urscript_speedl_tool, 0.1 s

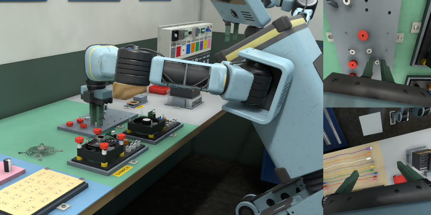R 336 197 1870, 0 100 0, -46 0 -89, 110. L -209 441 1298, 0 100 0, 77 0 -64, 21. Base. Camera 470, 1 28 96, 100 -4 0

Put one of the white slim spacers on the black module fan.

speedl(in_tool([0.000, 0.000, 0.000, 0.00, 0.00, 0.00]), a=5) # right
rq_move(0) # right
speedl(in_tool([0.000, 0.000, 0.000, 0.00, 0.00, 0.00]), a=5) # left
rq_move(255) # left
set_base([0.000, 0.000, 0.00])
